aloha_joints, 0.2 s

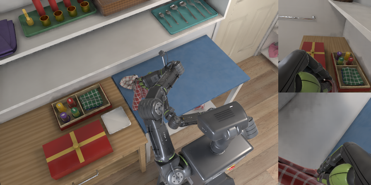R joints 37 10 -68 112 -42 -86 154, 516 37 977, 83 55 -10, 56 -83 0, 0, tips 15 40 126, 22 51 126, 4 48 126, -13 47 122, -28 49 109. L joints 136 -1 -121 79 94 -110 172, 539 98 1179, 64 23 -73, 22 -97 -11, 0, tips 15 -39 125, 21 -52 126, 4 -47 125, -13 -47 122, -27 -49 109. Torso joints 374. Base. Camera -127 440 2206, 49 -24 -84, -49 -87 -4
[2.375, -0.021, -2.119, 1.374, 1.635, -1.914, 3.005, 0.00, 0.015, -0.039, 0.125, 0.021, -0.052, 0.126, 0.004, -0.047, 0.125, -0.013, -0.047, 0.122, -0.027, -0.049, 0.109, 0.645, 0.170, -1.183, 1.948, -0.740, -1.503, 2.683, 0.00, 0.015, 0.040, 0.126, 0.022, 0.051, 0.126, 0.004, 0.048, 0.126, -0.013, 0.047, 0.122, -0.028, 0.049, 0.109, 0.374, 0.000, 0.000, 0.000]

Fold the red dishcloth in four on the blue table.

[2.375, -0.021, -2.119, 1.374, 1.635, -1.914, 3.005, 0.00, 0.016, -0.053, 0.120, 0.020, -0.042, 0.122, 0.004, -0.043, 0.123, -0.013, -0.047, 0.122, -0.028, -0.050, 0.109, 0.645, 0.170, -1.183, 1.948, -0.740, -1.503, 2.682, 0.01, 0.016, 0.050, 0.123, 0.021, 0.044, 0.124, 0.005, 0.046, 0.125, -0.013, 0.047, 0.122, -0.028, 0.049, 0.109, 0.374, 0.000, 0.000, 0.000]
